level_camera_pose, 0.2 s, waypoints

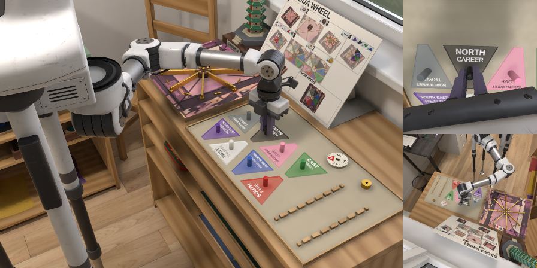R 157 908 1078, 0 100 0, 70 0 -72, 13. Base. Camera 939, -3 65 76, 100 4 0
R539727520500600500570500428013 B500500500

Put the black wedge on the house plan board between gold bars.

R537712527499600501570501428000
